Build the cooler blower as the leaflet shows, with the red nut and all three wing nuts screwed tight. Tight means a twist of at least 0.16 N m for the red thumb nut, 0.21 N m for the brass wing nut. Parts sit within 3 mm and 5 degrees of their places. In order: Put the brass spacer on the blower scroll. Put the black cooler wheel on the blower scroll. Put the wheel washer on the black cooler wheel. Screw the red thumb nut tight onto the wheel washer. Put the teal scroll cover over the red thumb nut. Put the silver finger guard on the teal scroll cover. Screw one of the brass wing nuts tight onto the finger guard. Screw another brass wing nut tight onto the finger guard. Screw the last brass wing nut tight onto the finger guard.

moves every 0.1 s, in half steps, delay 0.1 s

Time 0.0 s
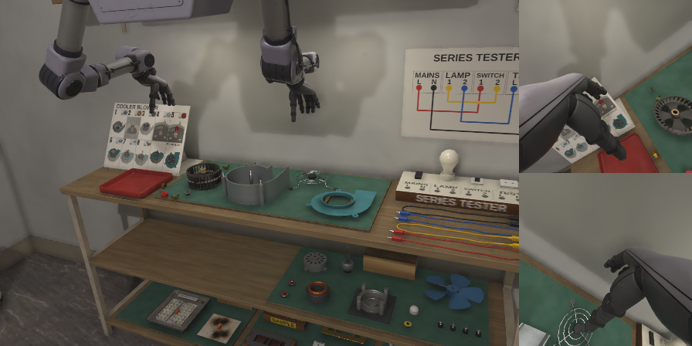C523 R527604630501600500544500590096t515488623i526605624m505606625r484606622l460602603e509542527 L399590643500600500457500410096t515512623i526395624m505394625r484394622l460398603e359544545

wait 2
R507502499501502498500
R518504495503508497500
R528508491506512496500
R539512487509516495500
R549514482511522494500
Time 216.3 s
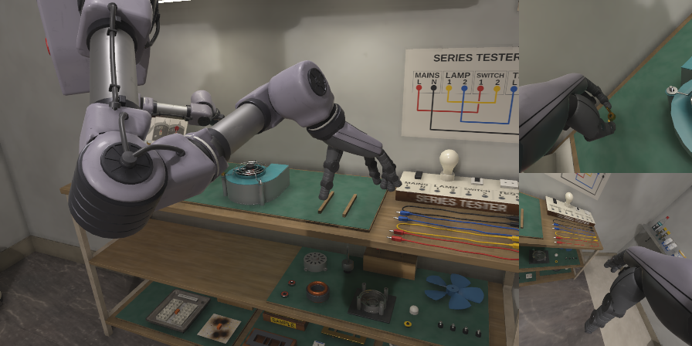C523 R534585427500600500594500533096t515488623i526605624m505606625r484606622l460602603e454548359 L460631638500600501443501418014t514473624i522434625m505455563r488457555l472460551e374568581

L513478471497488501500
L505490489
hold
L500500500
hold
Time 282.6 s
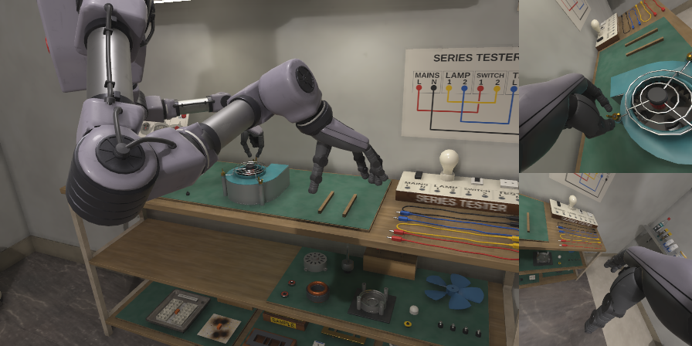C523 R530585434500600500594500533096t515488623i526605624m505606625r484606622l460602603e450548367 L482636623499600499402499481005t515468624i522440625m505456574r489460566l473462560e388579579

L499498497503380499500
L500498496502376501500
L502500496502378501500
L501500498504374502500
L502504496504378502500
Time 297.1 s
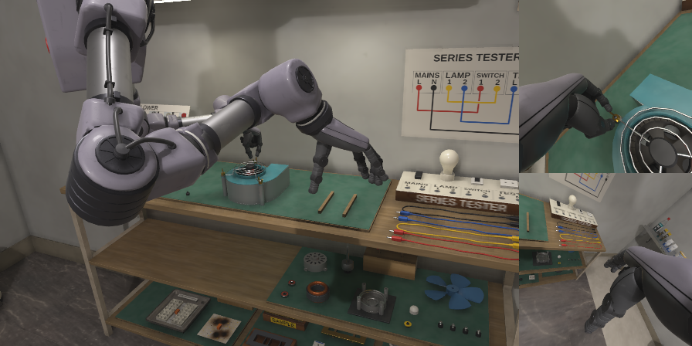C523 R530585434500600500594500533096t515488623i526605624m505606625r484606622l460602603e450548367 L481637622500600498454498411005t515467624i522440625m505456574r489460566l473462560e398585562

L502504496504374502500
L502510495501374503500
L503516497501376503500
L503520497501382503500
L501516498501456503500
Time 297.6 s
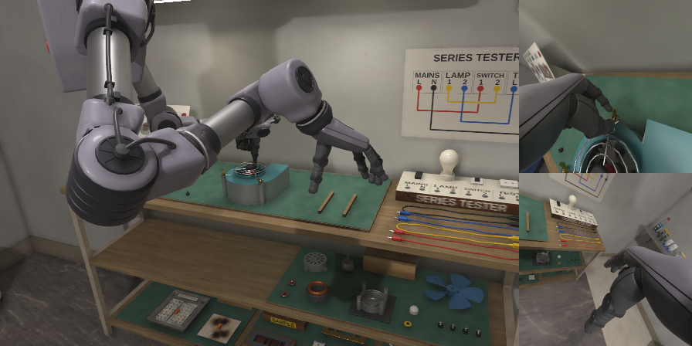C523 R530585434500600500594500533096t515488623i526605624m505606625r484606622l460602603e450548367 L482640621502600499558498419005t515468624i522440625m505456574r489460566l473462560e426582559

L497506501501548503500
L493504501501606503500
L497502503501622503500
L500500504502624501500t499500500
L500500504500622500500
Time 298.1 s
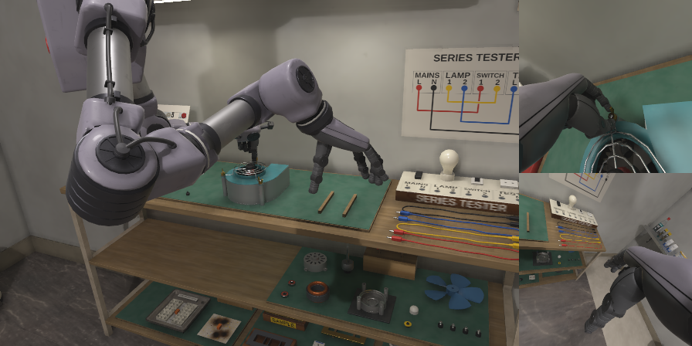C523 R530585434500600500594500533096t515488623i526605624m505606625r484606622l460602603e450548367 L482641622499600499484499401006t516468624i522439625m505456574r489460566l473462560e407586558

L500500504500622500500
L500500504499622497500
L501500503499618497500t498499500
L503498503499614497500
L504498502498614499500
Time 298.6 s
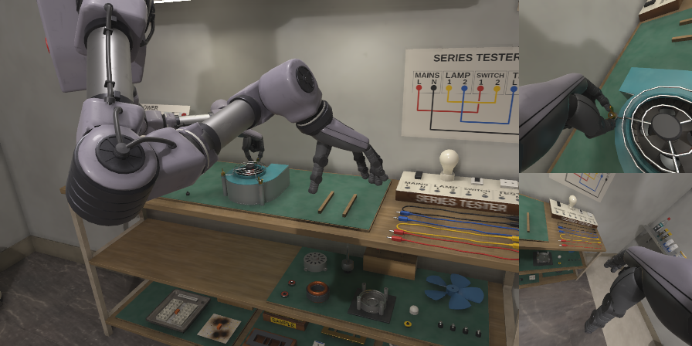C523 R530585434500600500594500533096t515488623i526605624m505606625r484606622l460602603e450548367 L482641623499600500406499467006t515468624i522439626m505456574r489460566l473462560e391580575

L504498502498612499500i500501500
L504498502498614499500
L504498500498618499500t499499501
L505498498498624499500
L503498497496626500500
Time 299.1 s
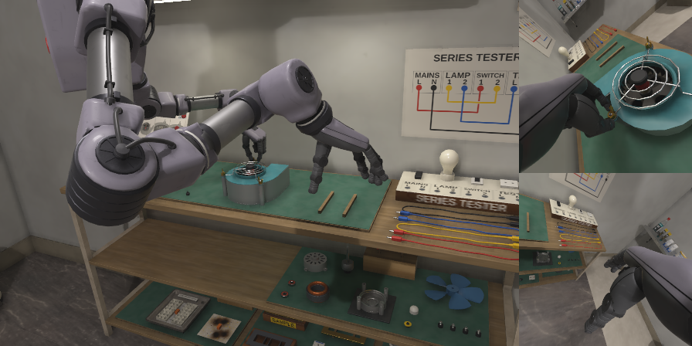C523 R530585434500600500594500533096t515488623i526605624m505606625r484606622l460602603e450548367 L483641623499600502423498564006t514468625i522438626m505456574r489460566l473462560e405572592

L502496495496602500500i500503499
L502496495496558500500t500499499
hold
hold
Lt500497499
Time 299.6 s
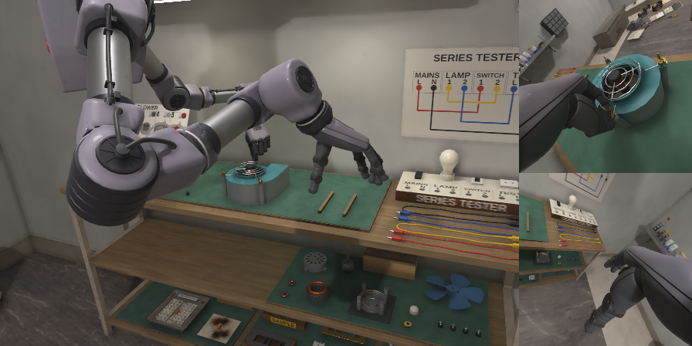C523 R530585434500600500594500533096t515488623i526605624m505606625r484606622l460602603e450548367 L484641622500600500460500592006t514468625i522440625m505456574r489460566l473462560e422569593

L499496502502478501500
L498490504502432501500i500501500
L496486505500396500500t500498499
L495484502498378499500i500499500
L498484499499378497500t500501500
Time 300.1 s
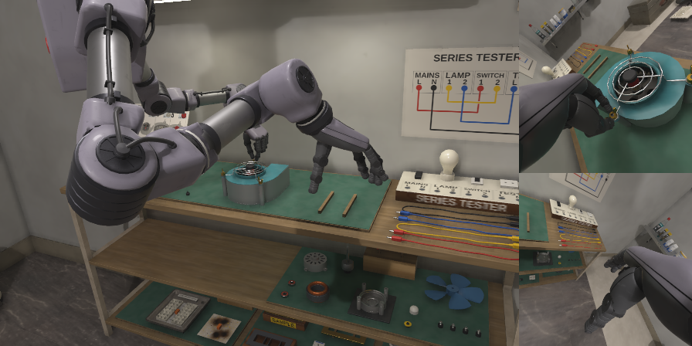C523 R530585434500600500594500533096t515488623i526605624m505606625r484606622l460602603e450548367 L483639623498600501413498550003t514466624i522440625m505456574r489460566l473462560e400573592

L499488497500384496500
L499492497502384496500t500502501
L498496499501386498500
L498498499503382499500
L498500499503380499500t501500500
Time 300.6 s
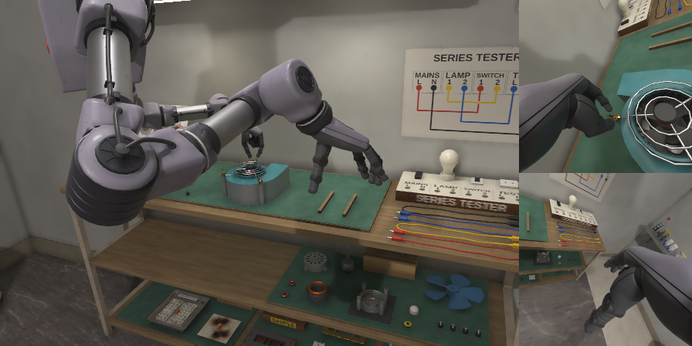C523 R530585434500600500594500533096t515488623i526605624m505606625r484606622l460602603e450548367 L482637623499600498413498451005t514468625i522440625m505456574r489460566l473462560e390581574

L497500497502376501500
L500500496502376501500
L502502496504376502500
L502506496503374503500
L502510496503378503500
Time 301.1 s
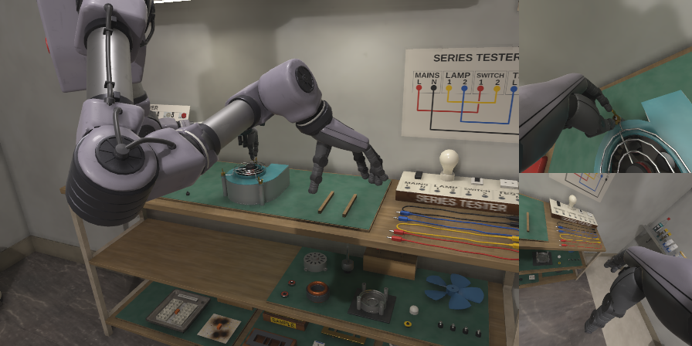C523 R530585434500600500594500533096t515488623i526605624m505606625r484606622l460602603e450548367 L482638622501600498505498400005t515468625i522440625m505456574r489460566l473462560e411586557

L502518496501378503500
L502522495501388503500
L502514496500432504500
hold
hold
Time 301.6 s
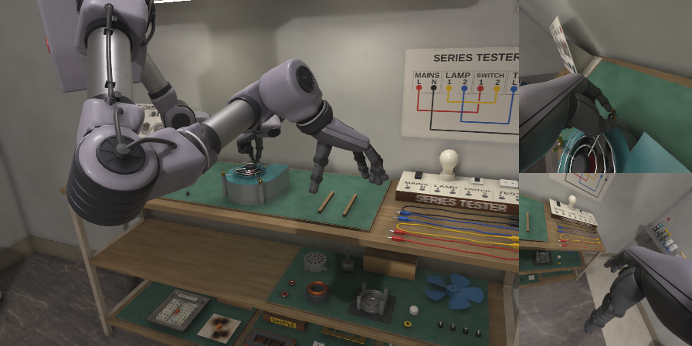C523 R530585434500600500594500533096t515488623i526605624m505606625r484606622l460602603e450548367 L482641621501600500571499430006t515468625i522440625m505456574r489460566l473462560e431580560

hold
L501500503500546500500t500498500i500501501
L498500504500592500500t500496499i500502499
L493502501500612500500t500489497i499509497m500500498r500499498l500500498
L497500503500616500500t499500500i500501500m500501500r500499500l500500499
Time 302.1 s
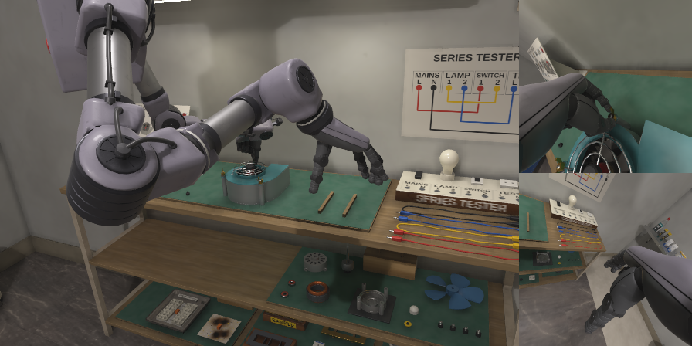C523 R530585434500600500594500533096t515488623i526605624m505606625r484606622l460602603e450548367 L482641622500600499527499404001t516465624i521442625m505456574r489460566l473462559e418585557

L499500506501616498500t499500500i500499501
L498500504501618498500t500495499i500503499m500500499r500500499
L500500504501620498500t500490497i499508497m500500497r500500497l500500498
L500500504501616498500t500493498i500505498m500500497
L500500504501618498500t500495499m500500497r500500497l500500498
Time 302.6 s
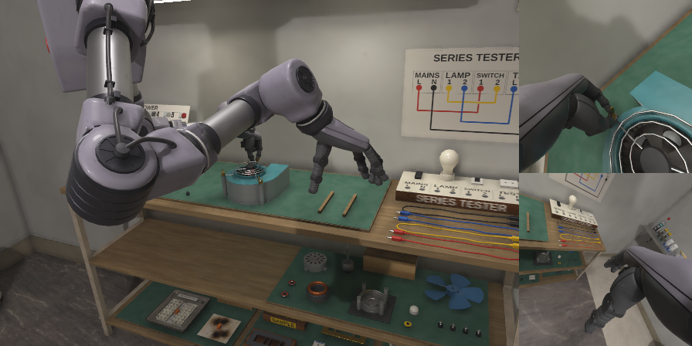C523 R530585434500600500594500533096t515488623i526605624m505606625r484606622l460602603e450548367 L482641622499600500430499429000t516464624i521442625m505457571r489459563l473462557e395584566

L501498503499616497500t500497499i500502499m500500497r500500497l500500498
L503498503498616499500l500499498
L504500502498614499500t500498500i500502500m500499499
L504500502498614499500t499497499i499505499
L503498499498614499500t499494498i499507498m500499499r500499499
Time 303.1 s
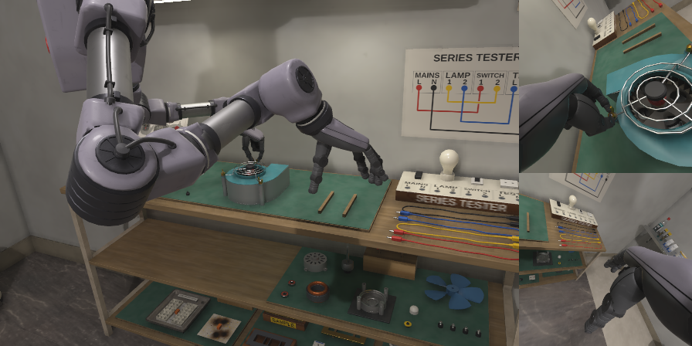C523 R530585434500600500594500533096t515488623i526605624m505606625r484606622l460602603e450548367 L483641623499600501403498523001t517465624i522441625m505456568r489459560l473462555e395575587

L503498499498618499500t499496499i500505499m500500498l500499499
L503500499497618501500t499498500i500504499m500500499l500500499
L501500498497618501500t498499500i500503499m500500501r500500501l500500501
L500500496497614501500i500503499
L498498495497578501500t496499499i500503499m500501502r500501502
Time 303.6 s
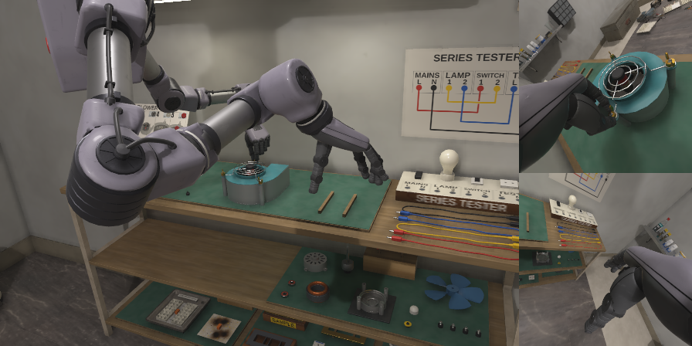C523 R530585434500600500594500533096t515488623i526605624m505606625r484606622l460602603e450548367 L484641622501600501468499595003t519465625i522439626m505456568r488459560l473461555e425568593

L497498497498534504500i500503499m500501502r500501502l500501502
L496500498m500500503r500501502
Lr500500502
L496500500499504502500t494494498i500506498m500500501r500500501
L498500499500526500500t494492498i500508498m500500498r500499498l500499499
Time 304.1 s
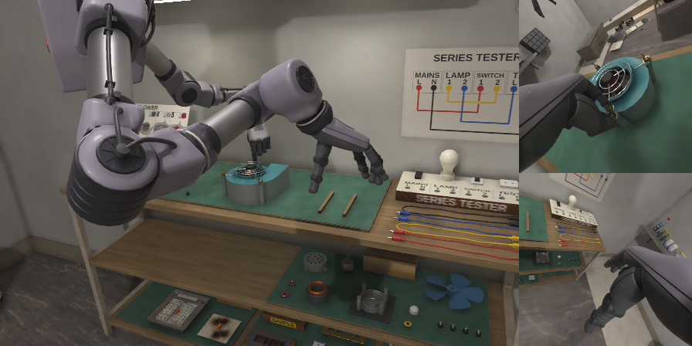C523 R530585434500600500594500533096t515488623i526605624m505606625r484606622l460602603e450548367 L484641622500600500483500599004t519467624i522440626m505456571r489460563l473462557e432566592

L498500499500550500500t494491497i499509497m500500497l500500498
L499498497499542502500m500500497r500500497l500500498
Lt494493498i500508497m500500497r500500497l500500498
Lt494494498i500507498m500500497l500499498
Lm500499498r500499498
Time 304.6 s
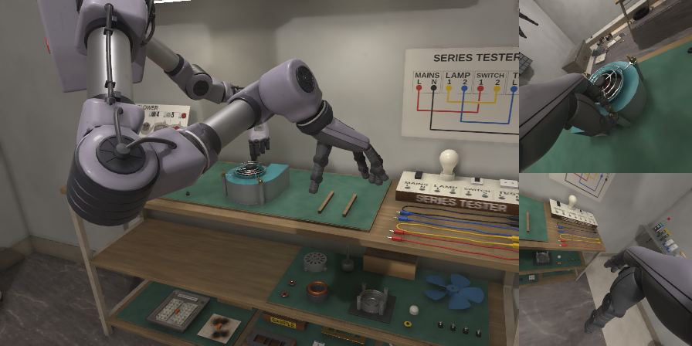C523 R530585434500600500594500533096t515488623i526605624m505606625r484606622l460602603e450548367 L484641622500600500506500600004t519467625i522440626m505456566r488459559l473462554e441561591

L497498501500498500500t495494498i500505498r500499500
L497498503502464501500t498498499i500502499m500500501r500500501
L496494505502422501500t500501500i500499500l500501501
L496488505500396500500
L496484505499388497500
